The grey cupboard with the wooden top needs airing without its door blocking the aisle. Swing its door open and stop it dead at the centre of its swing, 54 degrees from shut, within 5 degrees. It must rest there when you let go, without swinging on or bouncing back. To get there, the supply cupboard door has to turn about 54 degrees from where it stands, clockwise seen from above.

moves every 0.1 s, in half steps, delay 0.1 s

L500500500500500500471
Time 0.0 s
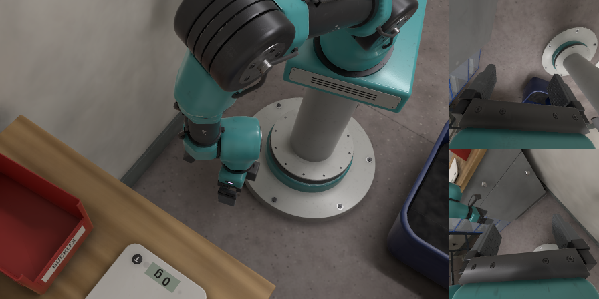C562 R496701462447556436450540577094 L515746365500600501530499595094

L493502503500496502500
R500500500 L483508509499490504500
L472514515497484507500
L459518522498478511500
L450522526499472514500
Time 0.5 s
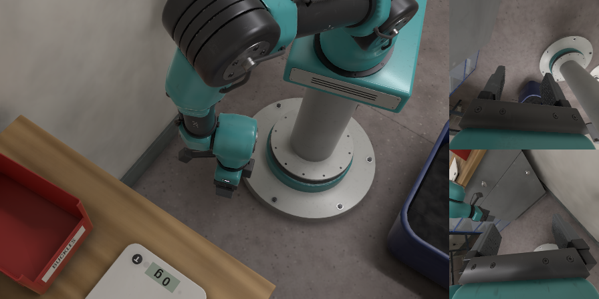C562 R496701462447556436450540577094 L511748367496600499521501598065

L444524529497468517500
L441524532498466521500
L442524529500466522500
L444522527500468522500
L444522527501470524500
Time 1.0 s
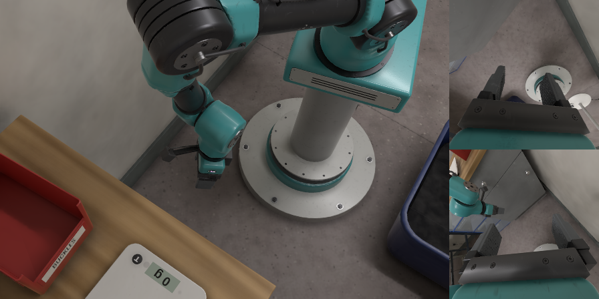C562 R496701462447556436450540577094 L495754375480598495491503600065

L448522524503470526500
L448522524505470526500
L448520524505472526500
L450520524505472526500
L451520521507472527500
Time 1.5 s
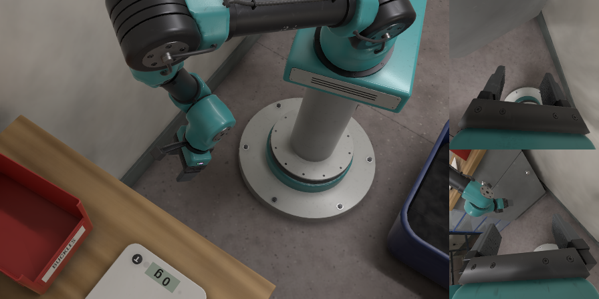C562 R496701462447556436450540577094 L481760381460591489464495593065

L449518522507474527500
L451518521509476527500
L453518521510476529500
L451518521511476528500
L453518521513478528500
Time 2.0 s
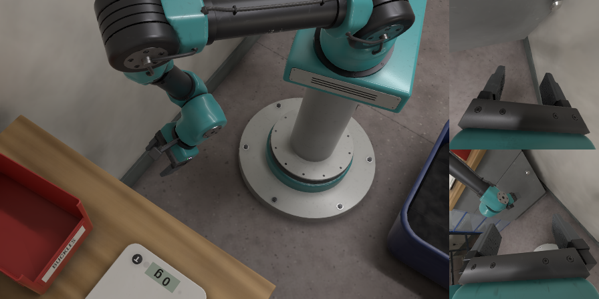C562 R496701462447556436450540577094 L467766387441579484446477581065

L451518519513478528500
L453518519515478528500
L453516519515478528500
L454516517517480527500
L452518517518482529500
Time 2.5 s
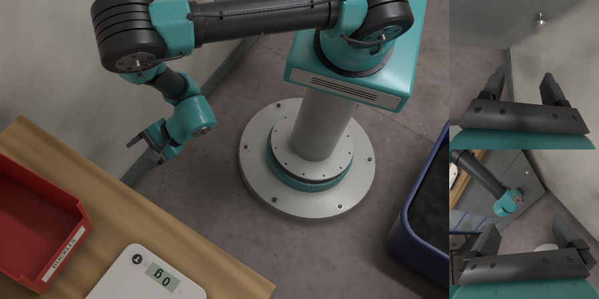C562 R496701462447556436450540577094 L454770392426565480440451564065

L452518515519482527500
L452516515521482527500
L453516511521484527500
L457514508519486525500
L462512503518488521500
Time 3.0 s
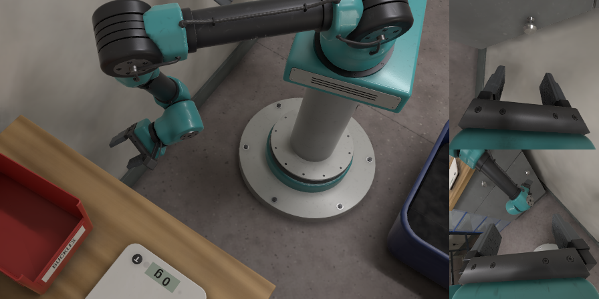C562 R496701462447556436450540577094 L441775396415548478447427542065

L471510499515490515500
L481506495510494510500
L489502496505496507500
hold
L500500498500500500500
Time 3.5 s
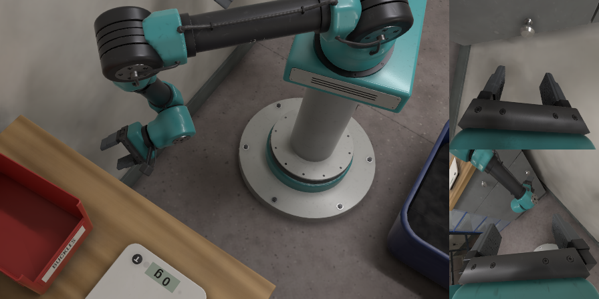C562 R496701462447556436450540577094 L435777395412541476454417531065

L500500500
hold
L495502495
L485504487
L470508473
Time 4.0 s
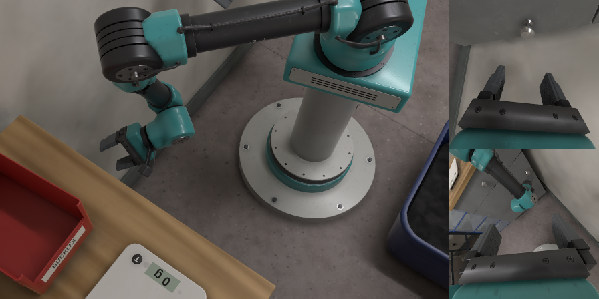C562 R496701462447556436450540577094 L434777394412541476453417531065

L454512460
L444516450
L442516450
L447516455
L456512463
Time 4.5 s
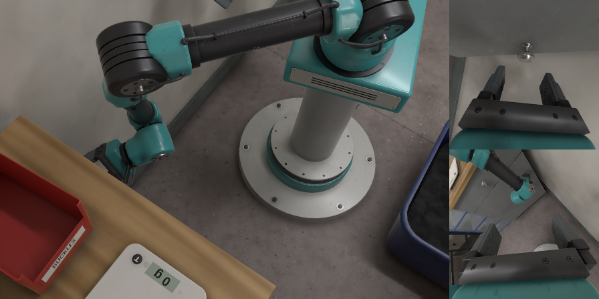C562 R496701462447556436450540577094 L420781383412541476454417531065

L467508474
L474506481500500500460
L481506485500500500460
L488504490500500500460
L493502495500500500460
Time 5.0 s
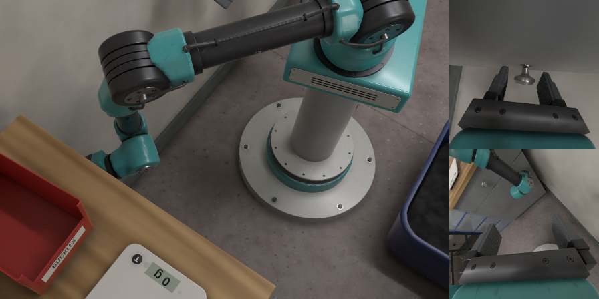C562 R496701462447556436450540577094 L413783377412541476453417531050

L498500498500500500460
L500500500500500500463
hold
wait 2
L503500506
L508500513500502500500
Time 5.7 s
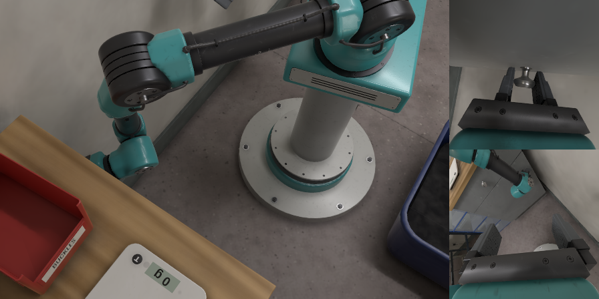C562 R496701462447556436450540577094 L412783376412541476453417531034

L519500525500506500500
L529500535500510500500
L542500551500514500500
L552500561500516500500
L564500569500520498500
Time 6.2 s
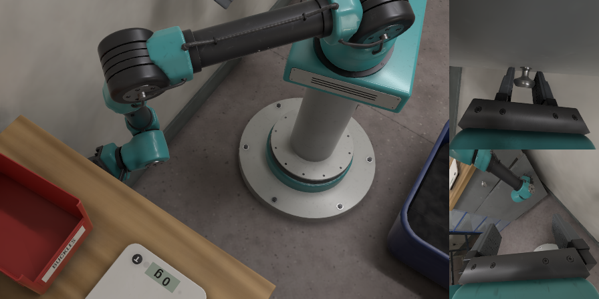C562 R496701462447556436450540577094 L420783386410540484457417535034

L573500574500522498500
L579500573500522498500
L582502570500522498500
L586502565500520498500
L589502563500520498500
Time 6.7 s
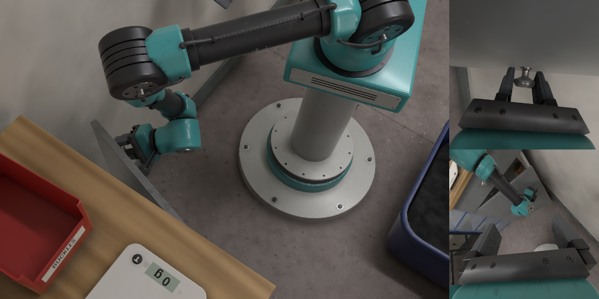C562 R496701462447556436450540577094 L440783406409540503465417543034

L590502556498522498500
L594502554498522498500
L597502549500522498500
L600502546500522498500
L601504540500520500500
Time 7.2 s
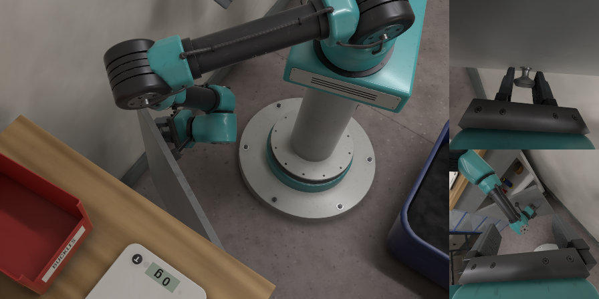C562 R496701462447556436450540577094 L465783422411541522474417549034

L602504536500520500500
L604504531500522498500
L605504527500522498500
L610504522500522498500
L609506516500522498500
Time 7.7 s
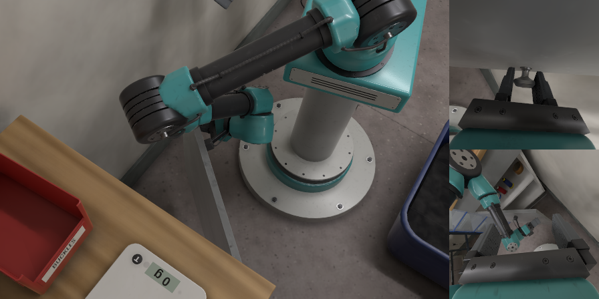C562 R496701462447556436450540577094 L493783432418540540486417554034

L600506510500520498500
L590506503500518498500
L577506500500514500500
L567506498500512500500
L550506495498510498500
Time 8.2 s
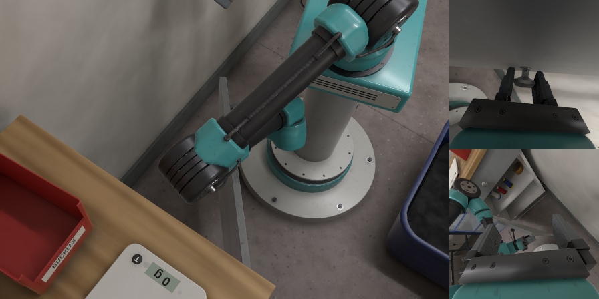C562 R496701462447556436450540577094 L517783436426540554495417555034

L537506493498508498500
L525506491
L515506491
L506506491498500500500
hold
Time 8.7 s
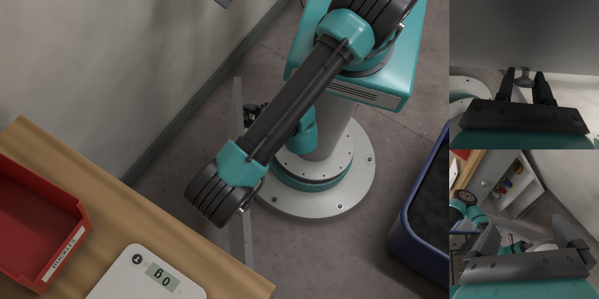C562 R496701462447556436450540577094 L524783436429540558498417555034

hold
L499506492498500500531
hold
hold
hold
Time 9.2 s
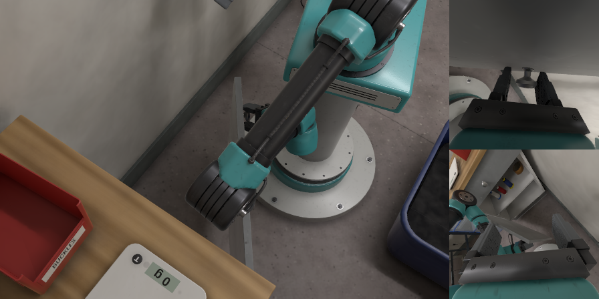C562 R496701462447556436450540577094 L524783435429541557498417556050

L500500500
R500500500
L502500500
L514498497
L528496495
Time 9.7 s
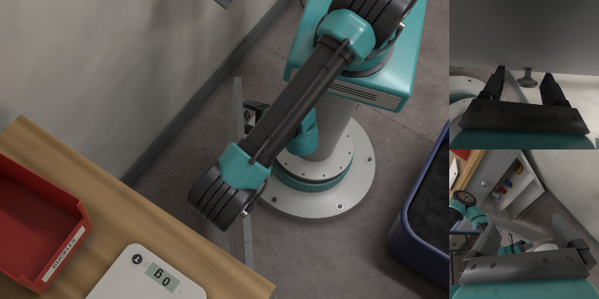C562 R496701462447556436450540577094 L525783435429541557498417556065

L545500491
L560504493
L571512499
L572522505500500498500
L561524509
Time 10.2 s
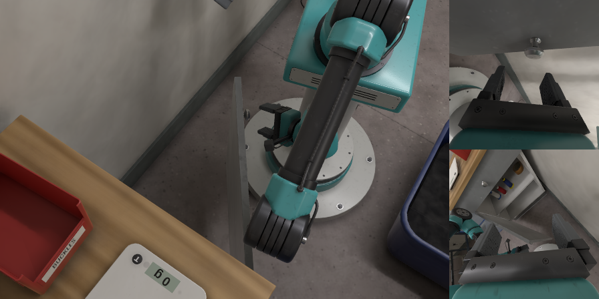C562 R496701462447556436450540577094 L539785434429541557498417556065

L547522511
L532518508
L522514506
hold
hold
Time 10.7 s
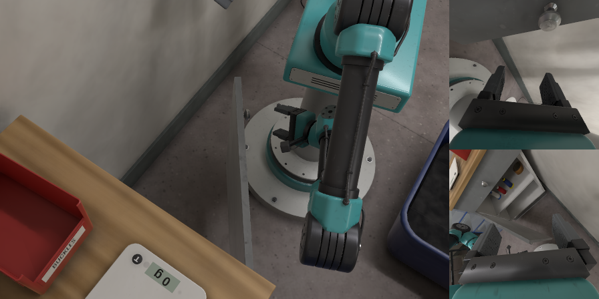C562 R496701462447556436450540577094 L549789437429541557497417556065

hold
L500500500
hold
hold
hold
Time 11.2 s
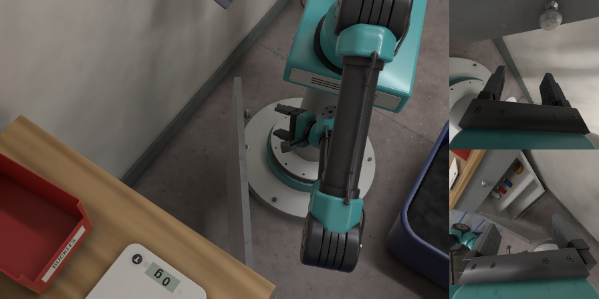C562 R496701462447556436450540577094 L549789437429541557497417556065

hold
hold
hold
hold
hold
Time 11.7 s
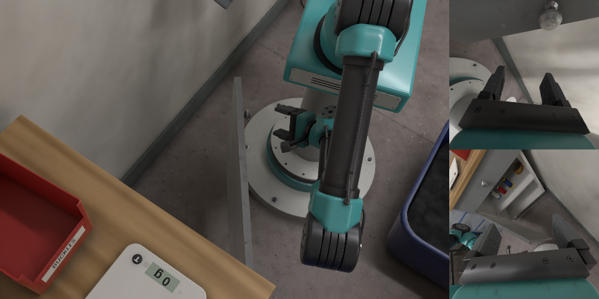C562 R496701462447556436450540577094 L549789437429541557497417556065

done
